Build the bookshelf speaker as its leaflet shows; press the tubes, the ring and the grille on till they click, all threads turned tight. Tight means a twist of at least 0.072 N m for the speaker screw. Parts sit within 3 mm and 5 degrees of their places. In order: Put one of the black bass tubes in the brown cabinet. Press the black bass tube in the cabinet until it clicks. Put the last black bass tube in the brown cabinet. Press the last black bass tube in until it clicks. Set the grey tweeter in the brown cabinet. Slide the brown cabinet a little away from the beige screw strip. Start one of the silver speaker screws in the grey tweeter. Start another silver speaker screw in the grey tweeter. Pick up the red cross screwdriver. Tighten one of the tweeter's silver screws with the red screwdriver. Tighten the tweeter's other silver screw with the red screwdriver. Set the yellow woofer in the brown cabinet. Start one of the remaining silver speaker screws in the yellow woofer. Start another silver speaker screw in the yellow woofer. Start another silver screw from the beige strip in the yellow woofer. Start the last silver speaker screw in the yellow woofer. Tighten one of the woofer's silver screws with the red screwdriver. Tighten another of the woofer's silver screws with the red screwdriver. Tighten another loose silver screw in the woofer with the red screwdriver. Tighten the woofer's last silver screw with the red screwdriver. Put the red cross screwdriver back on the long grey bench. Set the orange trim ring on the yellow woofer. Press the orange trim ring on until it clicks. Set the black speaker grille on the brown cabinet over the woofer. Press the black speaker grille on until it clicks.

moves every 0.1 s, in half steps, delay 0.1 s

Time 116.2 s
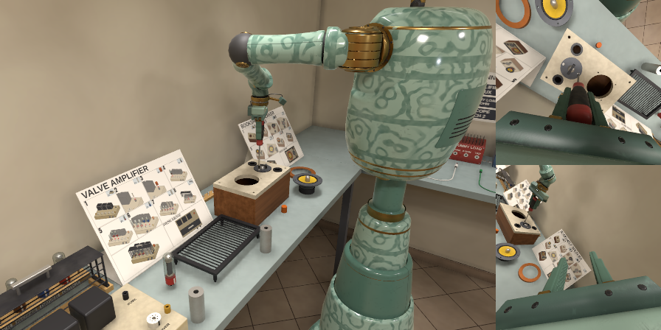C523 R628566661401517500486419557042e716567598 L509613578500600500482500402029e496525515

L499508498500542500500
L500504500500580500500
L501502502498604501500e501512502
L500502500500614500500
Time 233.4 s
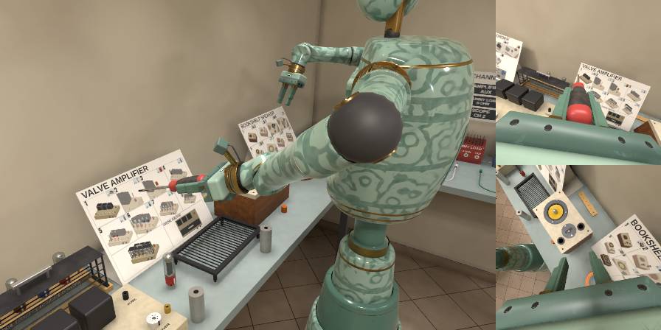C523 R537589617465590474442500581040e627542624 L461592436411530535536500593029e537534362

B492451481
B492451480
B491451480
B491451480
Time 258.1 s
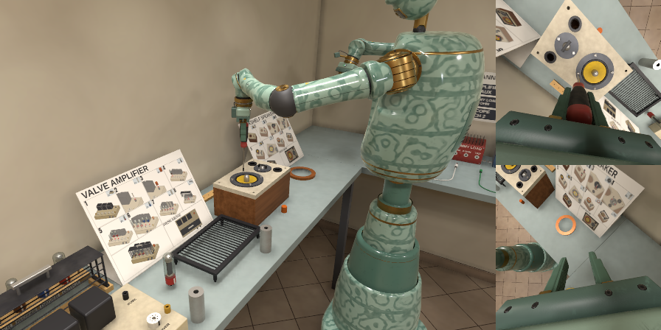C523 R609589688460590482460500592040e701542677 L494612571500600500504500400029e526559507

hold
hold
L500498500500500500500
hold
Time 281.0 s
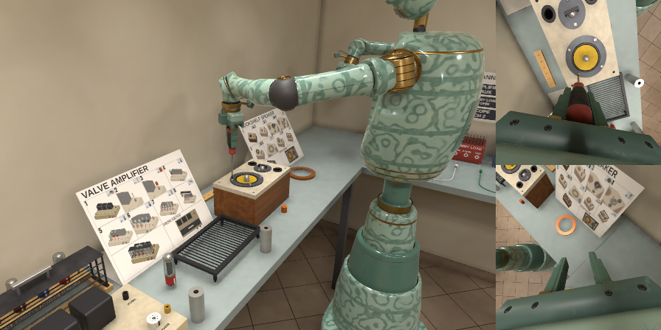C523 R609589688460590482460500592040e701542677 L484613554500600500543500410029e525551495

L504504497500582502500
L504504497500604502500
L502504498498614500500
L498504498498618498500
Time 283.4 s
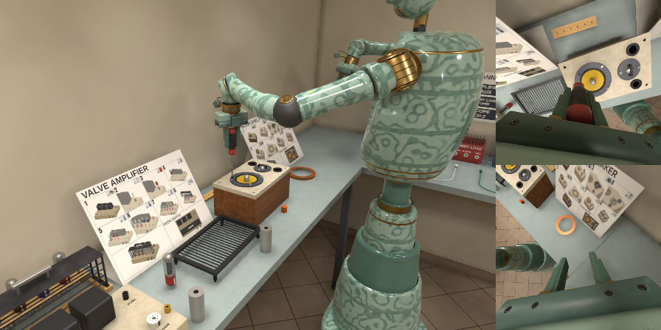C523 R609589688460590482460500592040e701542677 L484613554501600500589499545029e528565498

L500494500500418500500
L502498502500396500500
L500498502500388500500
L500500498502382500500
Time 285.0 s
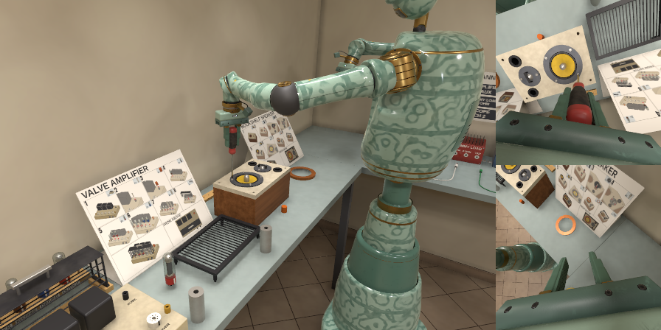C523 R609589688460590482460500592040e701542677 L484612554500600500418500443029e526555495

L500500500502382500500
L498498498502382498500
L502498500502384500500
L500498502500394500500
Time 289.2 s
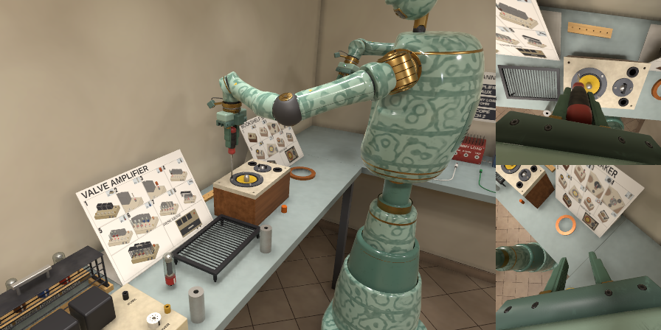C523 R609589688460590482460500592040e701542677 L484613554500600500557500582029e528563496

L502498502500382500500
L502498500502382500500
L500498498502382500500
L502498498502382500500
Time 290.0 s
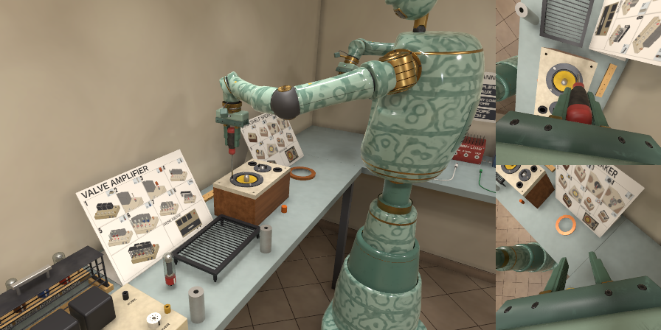C523 R609589688460590482460500592040e701542677 L484613554499600500408500539029e526557495

L498500502500382498500
L498500498502382498500e496480501
L500498500502382500500
L504498499500382502500
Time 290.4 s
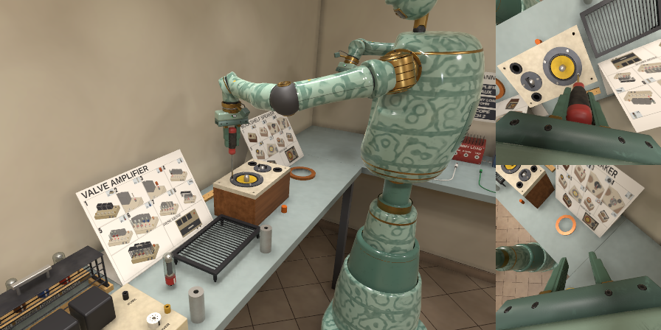C523 R609589688460590482460500592040e701542677 L484613554500600500412500453029e525554495

L502498500500382500500
L500498500502380500500
L500498500502384500500
L500498498502394500500
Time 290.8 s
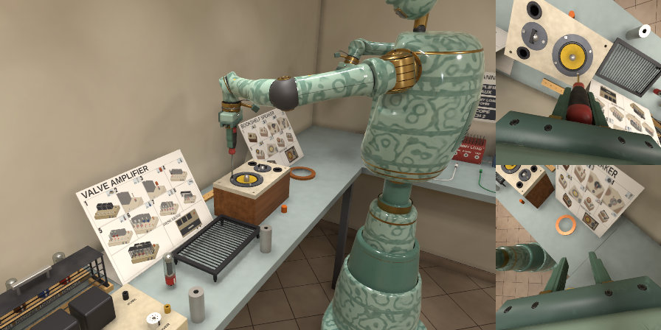C523 R609589688460590482460500592040e701542677 L484613554500600500482500402029e525551495

L500498498502412500500
L500498500500448500500
hold
hold
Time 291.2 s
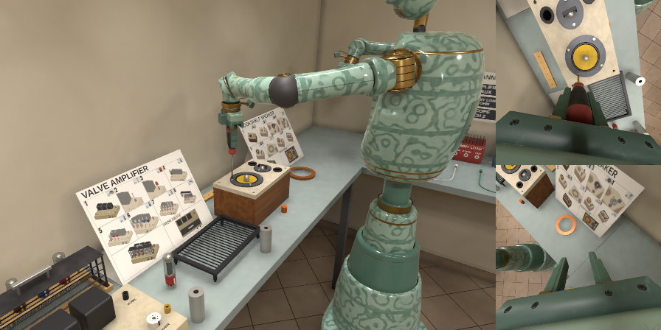C523 R609589688460590482460500592040e701542677 L484612554500600500543500410029e525549495

L502500500500500500500
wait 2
L500504498
L500510498500506500500
L500508500500542500500
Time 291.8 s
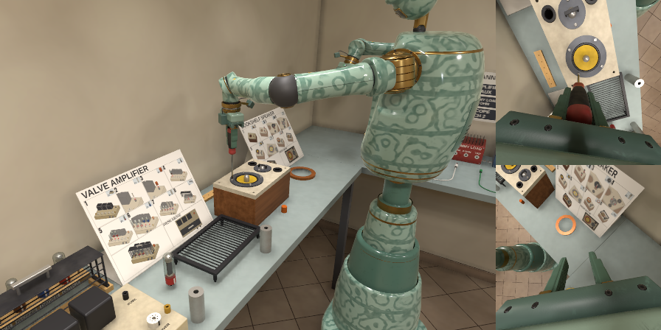C523 R609589688460590482460500592040e701542677 L484613554500600500544500410029e525549495

L500504500498582500500
L500504500498604500500
L500504498500614500500
L500504498500620500500
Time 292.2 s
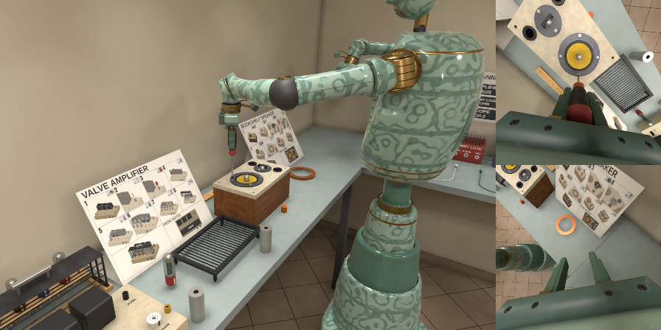C523 R609589688460590482460500592040e701542677 L484614554500600500494500400029e525552496

L504504497498620502500
L504504497498620502500
L502504498498618500500
L498504498498618498500
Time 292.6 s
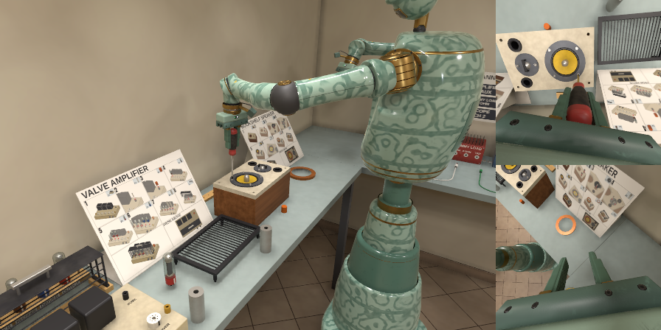C523 R609589688460590482460500592040e701542677 L484614554499600500419500442029e526555495

L500504498498620500500
L500504498498620500500
L500504498498620500500
L500504498498620500500
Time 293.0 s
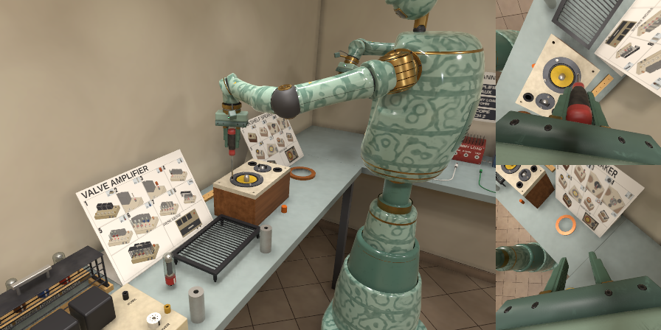C523 R609589688460590482460500592040e701542677 L484614554500600500404500526029e526557495

L502504498498620502500e500504500
L502504498498620502500
L500504498498618500500
L497504496498618500500
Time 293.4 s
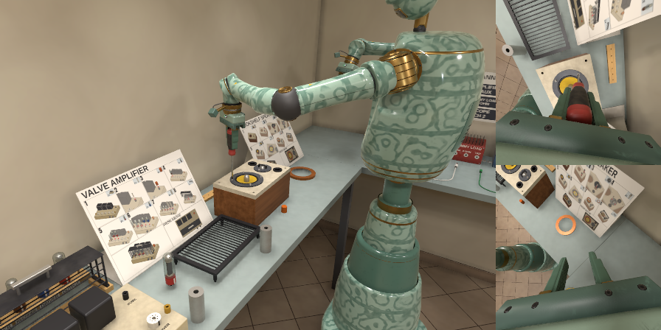C523 R609589688460590482460500592040e701542677 L484614554500600500460499592029e527559495

L498504498498620500500
L500504498498620502500
L500504498498618502500
L500504498498606502500
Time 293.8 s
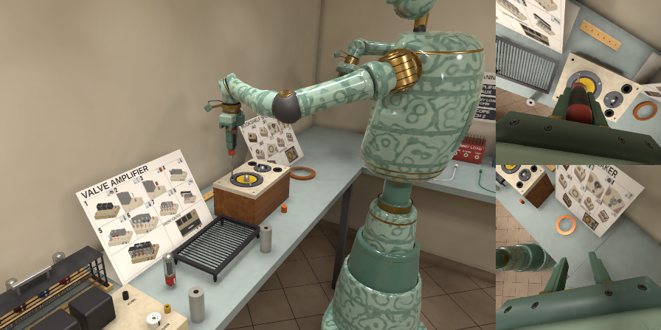C523 R609589688460590482460500592040e701542677 L484614554500600500546500589029e527562497

L498502498498588500500
L498496498498552500500
L501490496500514502500
L502490498500462502500
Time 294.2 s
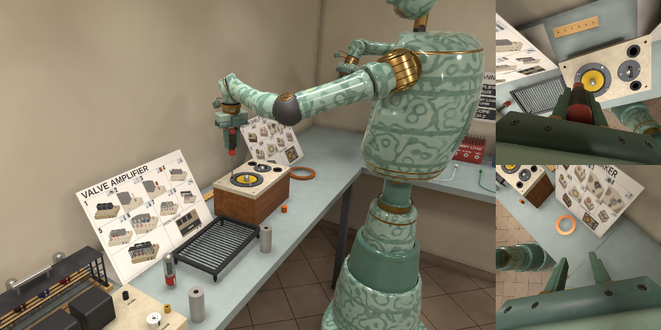C523 R609589688460590482460500592040e701542677 L484614554501600500589500545029e528563497

L500494500500418500500
L500498502500394500500
L500498500502388500500
L502500498502384500500
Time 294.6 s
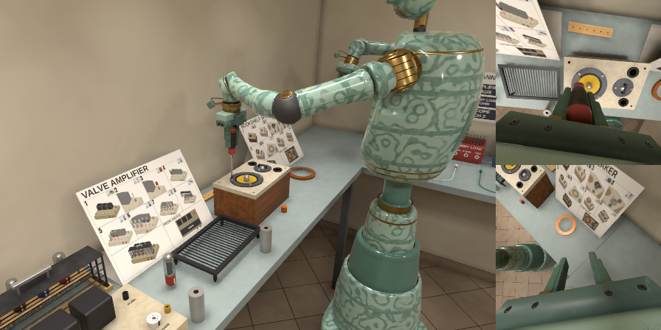C523 R609589688460590482460500592040e701542677 L484613554500600499556501583029e527561497

L502498498502382500500
L502498502500380500500
L502498502500382500500
L500498500502382500500
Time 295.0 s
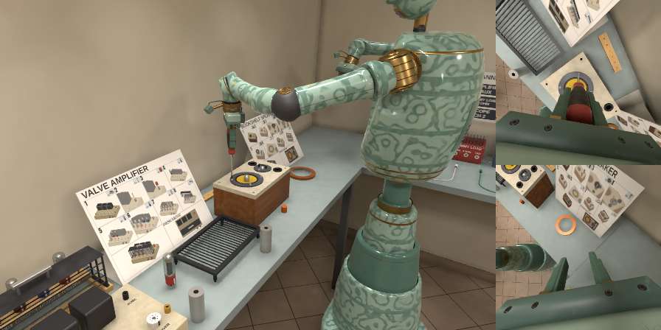C523 R609589688460590482460500592040e701542677 L484613554500600500471500596029e527559496

L500498498502382500500
L502500498502382500500
L502498502500382500500
L502498502500382500500
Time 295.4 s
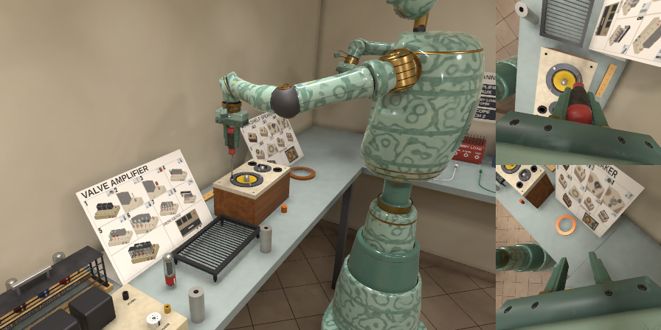C523 R609589688460590482460500592040e701542677 L484613554500600500407500538029e526556495

L500498500502382500500
L500498498502382500500
L500500498502382500500
L500498500502382500500
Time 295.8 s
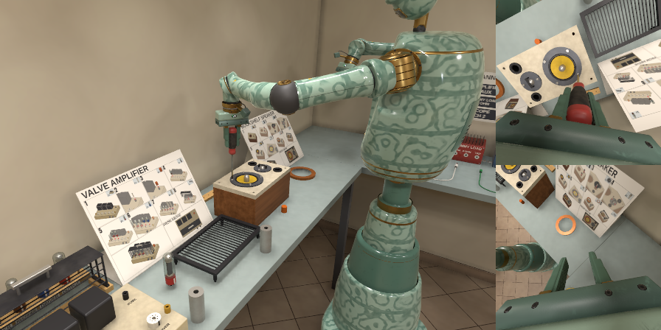C523 R609589688460590482460500592040e701542677 L484613554500600500412500452029e525554495

L502498500502382500500
L500498498502382500500
L500500500502384500500
L500498502500396500500e498482502
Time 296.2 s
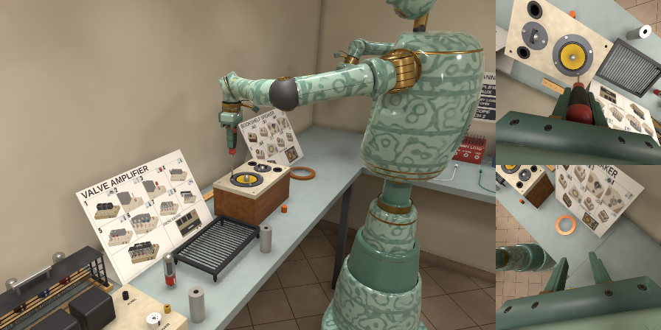C523 R609589688460590482460500592040e701542677 L484613554500600500482500402029e525551495

L502498502500412500500
L500498500500448500500
hold
hold
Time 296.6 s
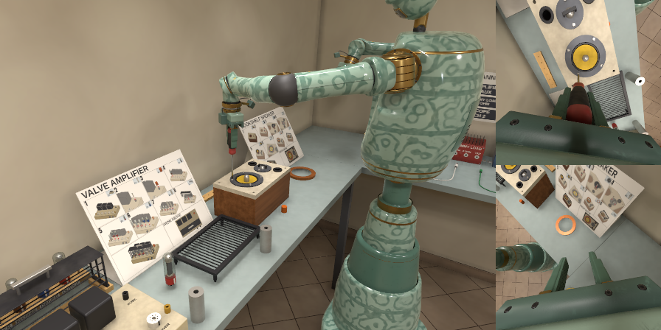C523 R609589688460590482460500592040e701542677 L484613554500600499543500410029e525548495

hold
L502506500
L502512500500506500500
L502508498500542500500
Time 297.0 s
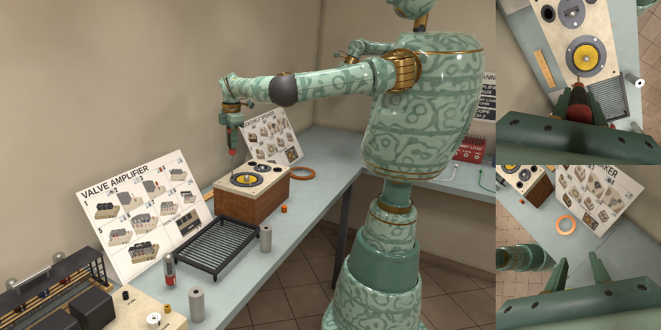C523 R609589688460590482460500592040e701542677 L484614554500600500543500410029e525549495

L500504498500582500500
L499504496500604500500
L502504498498614500500
L500504498498620500500
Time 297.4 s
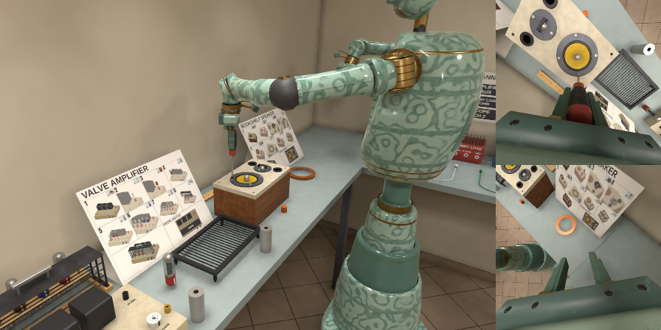C523 R609589688460590482460500592040e701542677 L484614554500600501483501401029e525551495

L502504498498620500500
L502504498498620500500
L502504498498620500500
L499504496498620500500
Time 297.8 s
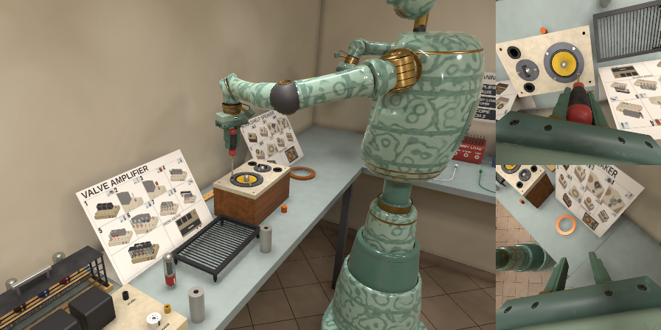C523 R609589688460590482460500592040e701542677 L484614554500600501413500451029e526554495

L502504500496620501500
L500504500496620501500
L499504496498620500500
L499504496498620500500
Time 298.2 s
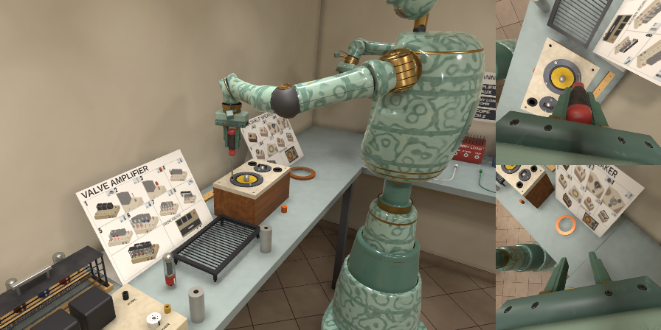C523 R609589688460590482460500592040e701542677 L484614554500600500407500537029e526557496

L499504496498618500500
L497504496498620500500e502506502
L501504496498620502500
L499504496498620502500
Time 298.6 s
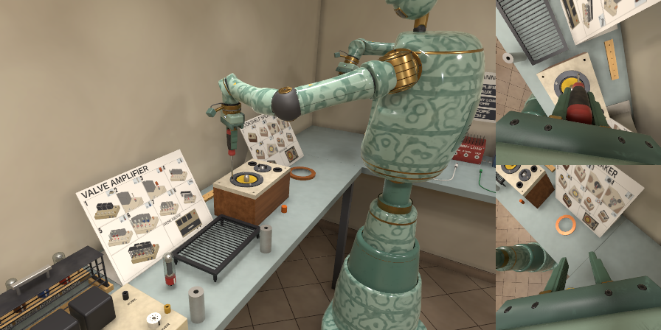C523 R609589688460590482460500592040e701542677 L484614554500600501470499596029e527559496

L498504500496618501500
L498504500496620501500
L500504498498618502500
L499504496500606502500
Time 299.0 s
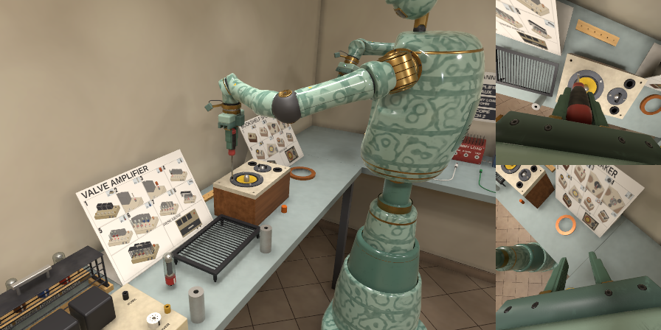C523 R609589688460590482460500592040e701542677 L484614554500600500555500583029e527561497

L499502496500588502500
L498496498498554500500
L498490500498514500500
L500490498500460502500
